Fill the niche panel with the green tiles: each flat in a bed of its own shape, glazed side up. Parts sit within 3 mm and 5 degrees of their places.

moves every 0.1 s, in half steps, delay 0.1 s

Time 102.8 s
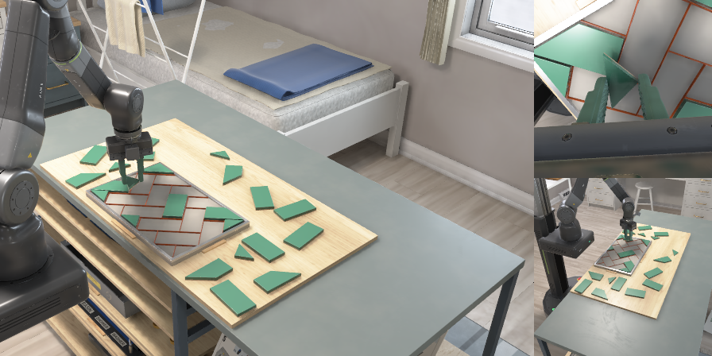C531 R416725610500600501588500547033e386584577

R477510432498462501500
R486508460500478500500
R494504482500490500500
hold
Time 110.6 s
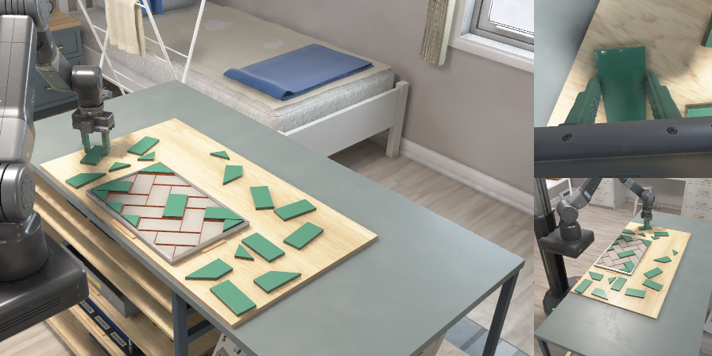C531 R381735672500600500598500479049e366607612

R507454484502508499500
R518458467500518500500
R533468442500534500500
R547478417500552500500
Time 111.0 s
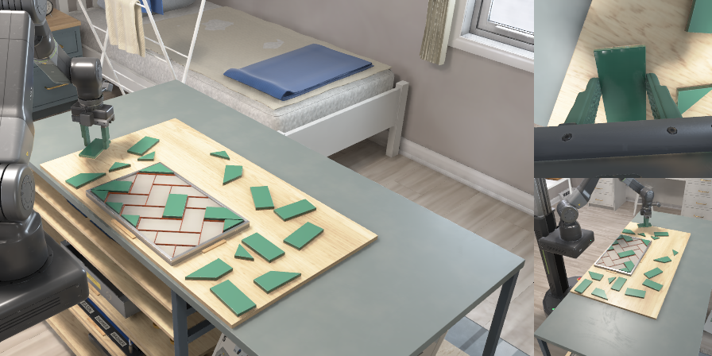C531 R383727667500600500595500469049e368600604

R559488394500564500500
R565494384500570500500
R567498380500572500500
R567498380500574500500
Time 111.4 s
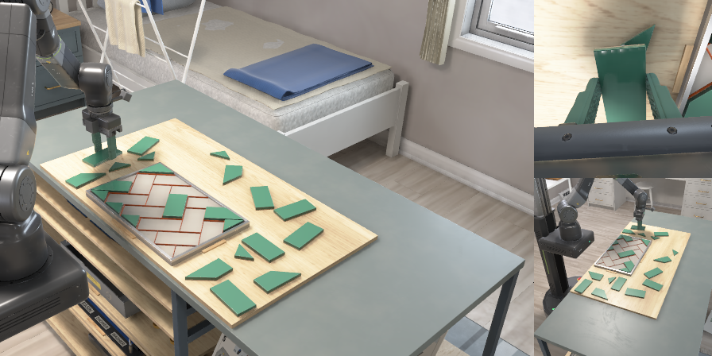C531 R394725648500600500575500434049e373593595

R567500380498574501500
R566502381498572501500
R562506391499566498500
R553508405499558498500
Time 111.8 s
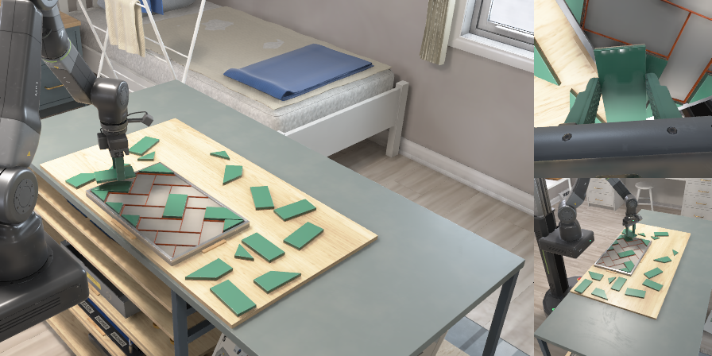C531 R409725623499600500530501405049e382587584

R539508431499542498500
R524506458500526500500
R511504480
hold
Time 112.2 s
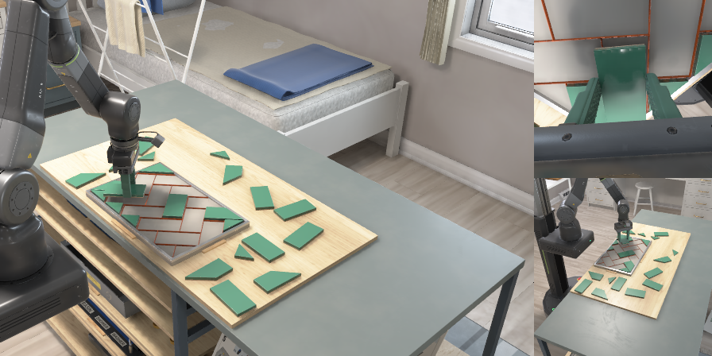C531 R418727608500600501496501400049e388585579

R499500498499500498500
hold
R500498500500500500500
hold
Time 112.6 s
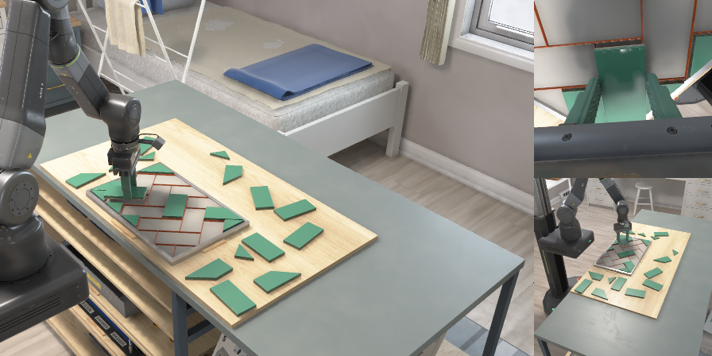C531 R418728607500600500496500400049e388586580

hold
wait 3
R498500501
hold
R499498498
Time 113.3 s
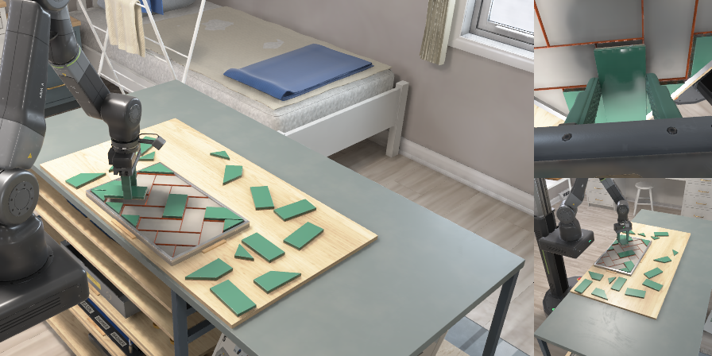C531 R418728608500600500496500400049e388586580

hold
hold
R499512498
R499524498
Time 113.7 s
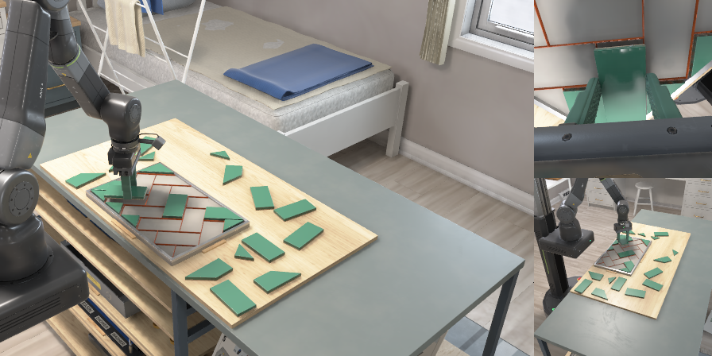C531 R418727608500600500496500400049e388586580

R500522500
R499514498
R499506498
R499502498500500500510
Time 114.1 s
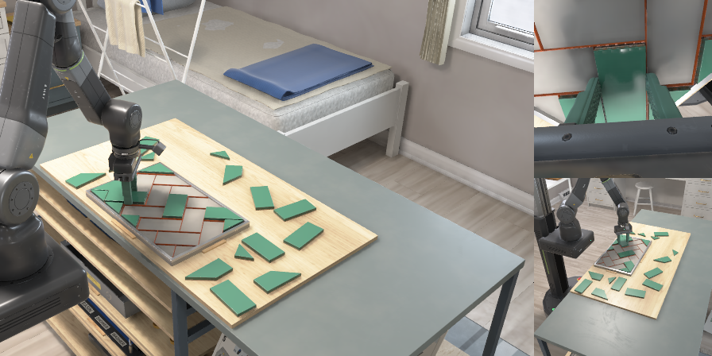C531 R418732608500600500496500400049e390588584

R499500498500500500505
hold
hold
hold
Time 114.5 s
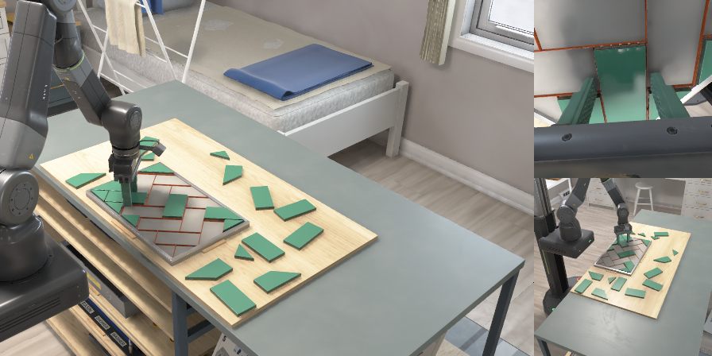C531 R418732608500600500496500400059e390588584

hold
hold
hold
R501486497
R498472501500500500491
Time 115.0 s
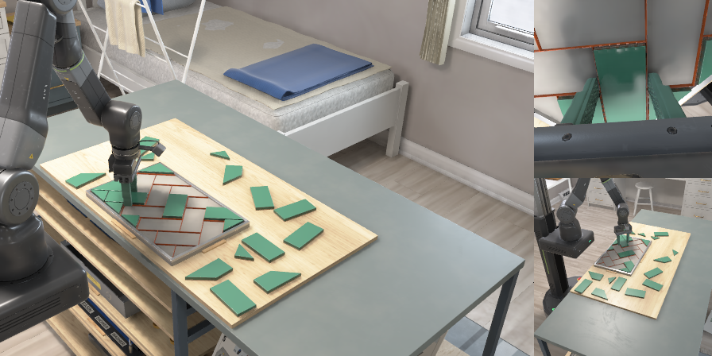C531 R418731608500600500496500400054e390588583

R493464516500494500500
R484468537500486500500
R471476570500472500500
R460484599500462500500
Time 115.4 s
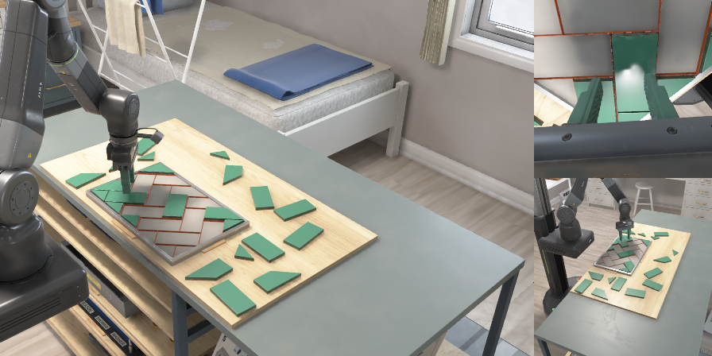C531 R414725616500600500507500400045e385586581

R454494617500456500500
R451502623501452502500
R452510620501454502500
R455514611500458500500
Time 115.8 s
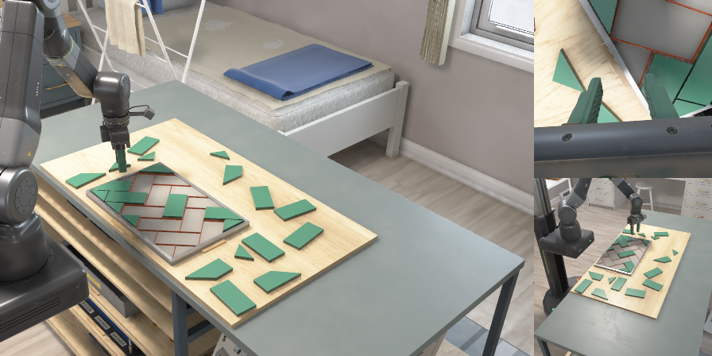C531 R406725638500600500536500407045e380590589

R466514582502468499500
R479512551503478501500
R491504521
hold
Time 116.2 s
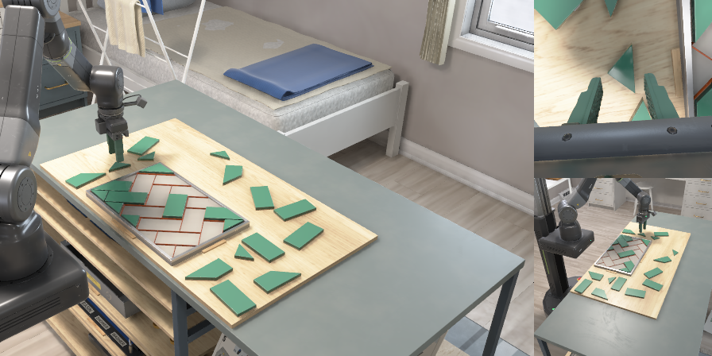C531 R399728654500600500555500416045e376597600

R501498497
hold
R501500497500500500500
R499498498
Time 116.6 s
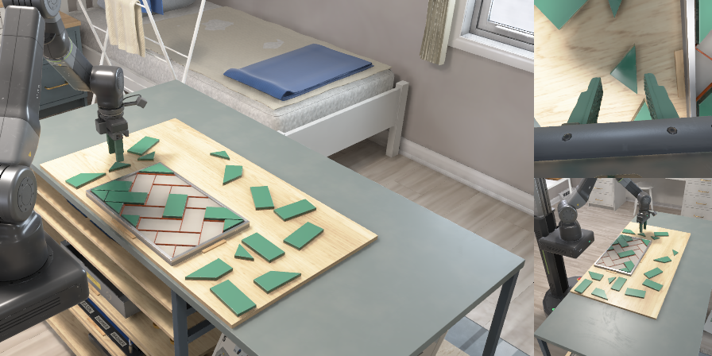C531 R399728654500600500555500416045e376597600

R500506500
R502522499
R502532496
R500528496
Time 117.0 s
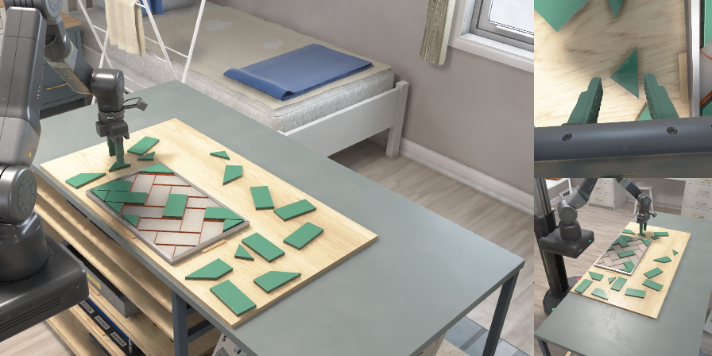C531 R399732654500600500555500416045e377600603

R501518497
R501508497
R501502497
R499500498
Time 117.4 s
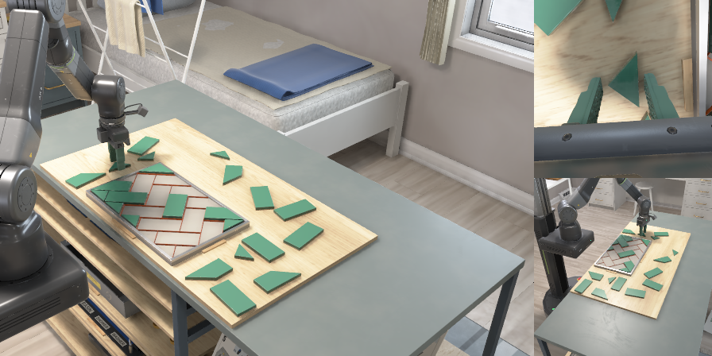C531 R400735654500600500555500416045e377601605

R499500498500500500483
hold
hold
hold
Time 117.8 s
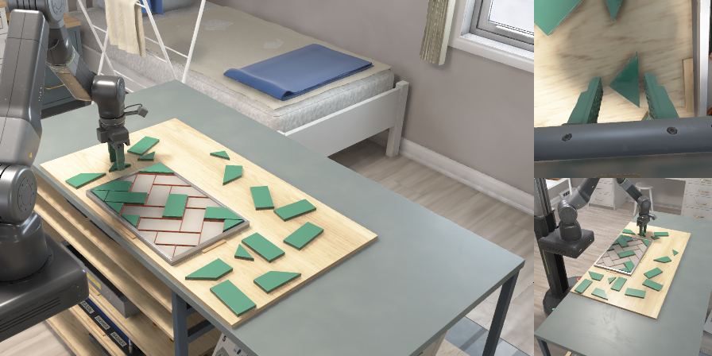C531 R399735654500600500555500416040e377601605

hold
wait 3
R501480497
R500464496
R505456485500504500500
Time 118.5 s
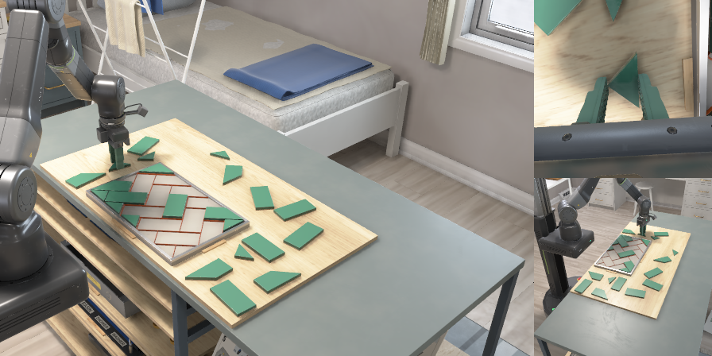C531 R400733654500600500555500416033e377599603

R513460474500510500500
R523470452500520500500
R533480430500528500500
R547488406500536500500
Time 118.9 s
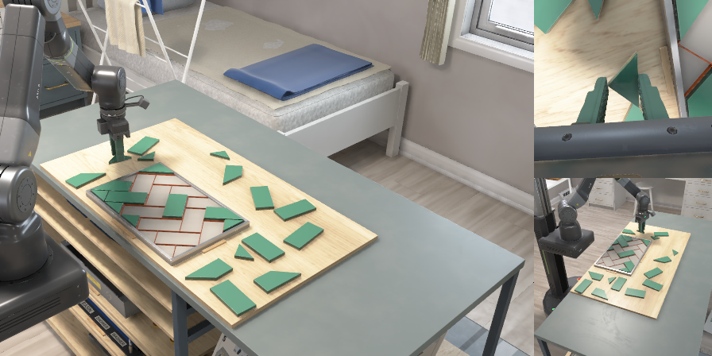C531 R403726647500600500546500411033e379593595

R556496389500544500500
R560498380500548500500
R561498377500550500500
R561498377499550498500
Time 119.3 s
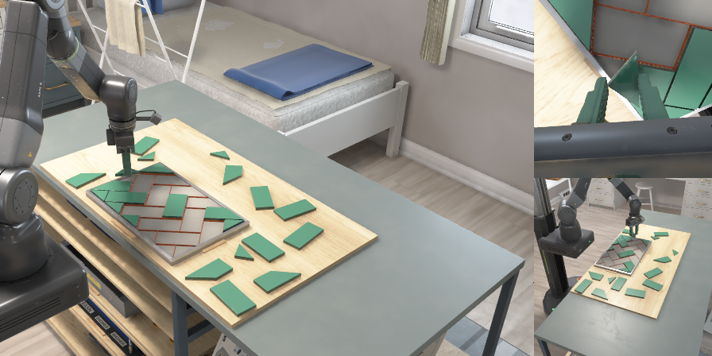C531 R415725624499600501515501401033e386587583

R561500377499550498500
R561500377497550499500
R563500376497550499500
R563498376499550498500
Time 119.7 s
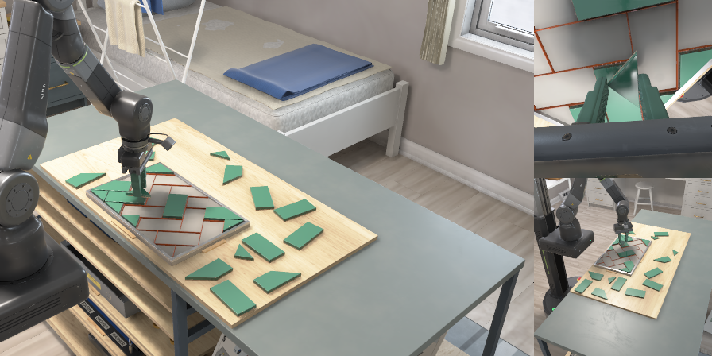C531 R428725598499600500478500403033e395584572

R564498378499550498500
R562500379499548498500
R559504385497546499500
R551506399497542499500
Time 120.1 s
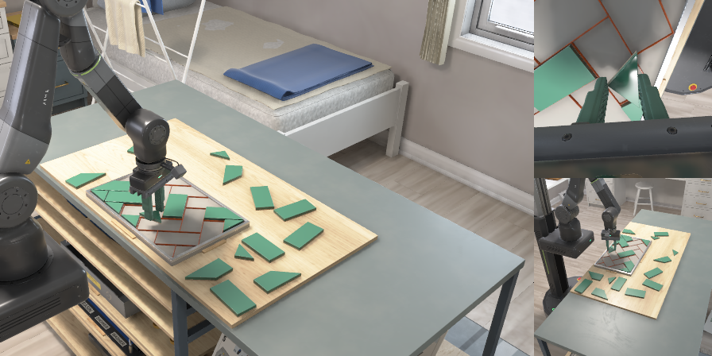C531 R441725573500600501445501417033e404583560

R541510419499534498500
R529510446499522498500
R518508467497512499500
R508504486
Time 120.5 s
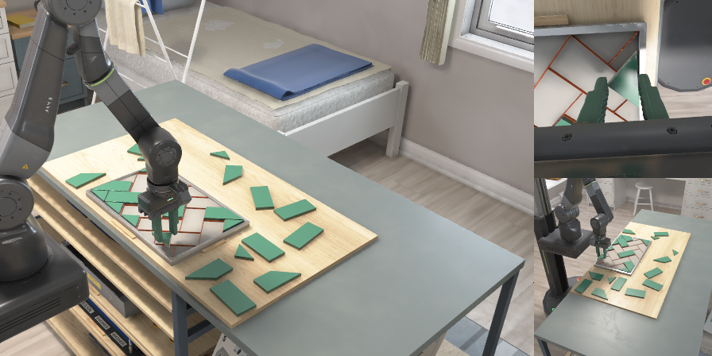C531 R449727558500600500428500431033e411584555

R502500496500502500500
hold
hold
hold
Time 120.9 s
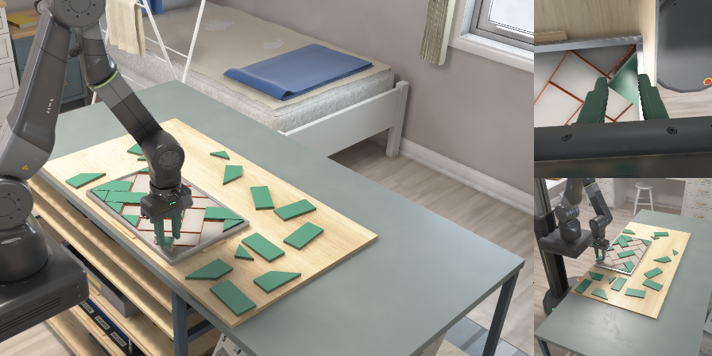C531 R449727556500600500427500432033e412584555

hold
hold
R498500501
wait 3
R498512501
R498522501
R500522500
